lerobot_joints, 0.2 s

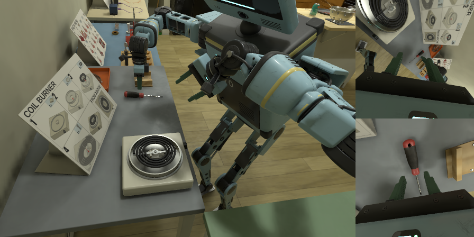R joints 110 86 -93 130 83 -82 73, 355 -390 79, 1 0 -100, -47 -88 -1, 44. L joints 132 46 -79 132 95 -60 117, 394 42 310, 26 -61 -75, 31 -68 66, 58. Torso joints 406. Base. Camera 762 506 681, -46 -61 -64, -84 54 8
{"right_j1.pos": 109.6, "right_j2.pos": 86.4, "right_j3.pos": -92.8, "right_j4.pos": 130.3, "right_j5.pos": 82.8, "right_j6.pos": -82.1, "right_j7.pos": 72.6, "right_grip.pos": 40, "left_j1.pos": 132.0, "left_j2.pos": 45.9, "left_j3.pos": -79.4, "left_j4.pos": 132.3, "left_j5.pos": 95.5, "left_j6.pos": -60.1, "left_j7.pos": 116.5, "left_grip.pos": 53, "t1.pos": 405.9, "forward.pos": 0.0, "left.pos": 0.0, "turn_left.pos": 0.0}

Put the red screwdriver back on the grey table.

{"right_j1.pos": 113.0, "right_j2.pos": 87.1, "right_j3.pos": -87.8, "right_j4.pos": 131.1, "right_j5.pos": 88.7, "right_j6.pos": -88.5, "right_j7.pos": 72.2, "right_grip.pos": 40, "left_j1.pos": 132.0, "left_j2.pos": 45.9, "left_j3.pos": -79.4, "left_j4.pos": 132.3, "left_j5.pos": 95.5, "left_j6.pos": -60.1, "left_j7.pos": 116.6, "left_grip.pos": 53, "t1.pos": 405.9, "forward.pos": -0.1, "left.pos": -0.1, "turn_left.pos": 0.0}
